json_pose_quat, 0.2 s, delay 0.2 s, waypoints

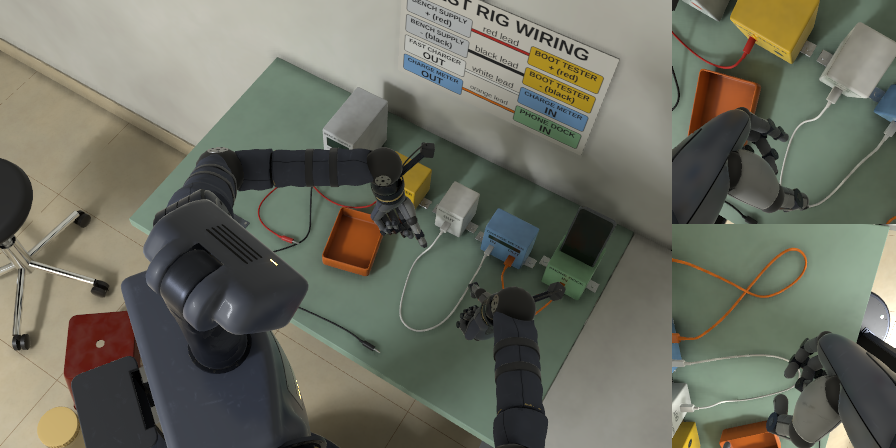R 527 116 148, -3 86 -51, -7 -51 -86, 11, tips 18 29 106, 17 66 107, 6 43 74, -10 41 66, -21 39 60. L 489 296 132, 22 -69 -69, 7 -69 72, 44, tips 15 -8 127, 21 -89 128, 5 -45 101, -10 -40 66, -21 -39 59. Base. Camera 72 -418 1569, 17 48 -86, 93 -38 -3
{"right": {"position": [0.527, 0.116, 0.148], "rotation": [0.493, -0.869, 0.022, 0.030], "gripper": 0.011, "thumb": [0.018, 0.029, 0.106], "index": [0.017, 0.066, 0.107], "middle": [0.006, 0.043, 0.074], "ring": [-0.010, 0.041, 0.066], "little": [-0.021, 0.039, 0.060]}, "left": {"position": [0.489, 0.296, 0.132], "rotation": [0.385, 0.916, 0.075, 0.087], "gripper": 0.044, "thumb": [0.015, -0.008, 0.127], "index": [0.021, -0.089, 0.128], "middle": [0.005, -0.045, 0.101], "ring": [-0.010, -0.040, 0.066], "little": [-0.021, -0.039, 0.059]}, "base": [0.000, 0.000, 0.000]}

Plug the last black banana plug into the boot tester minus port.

{"right": {"position": [0.526, 0.116, 0.149], "thumb": [0.018, 0.028, 0.107], "ring": [-0.010, 0.041, 0.065], "little": [-0.021, 0.039, 0.059]}, "left": {"position": [0.490, 0.296, 0.131], "gripper": 0.070, "thumb": [0.015, 0.013, 0.123], "index": [0.016, -0.106, 0.124], "middle": [0.006, -0.043, 0.078], "ring": [-0.010, -0.040, 0.065], "little": [-0.022, -0.039, 0.059]}}
